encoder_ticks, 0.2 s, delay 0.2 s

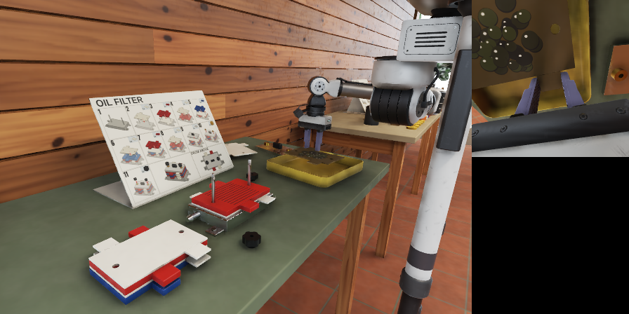R joints 100 86 -85 133 91 -96 -49, 533 -195 66, 0 0 -100, 99 -14 0, 35. Torso joints 590. Base. Camera 96 832 346, 59 -76 -29, -79 -62 2
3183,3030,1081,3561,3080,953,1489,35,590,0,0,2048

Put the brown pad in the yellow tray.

3192,3013,1028,3563,3032,981,1483,25,591,0,0,2048
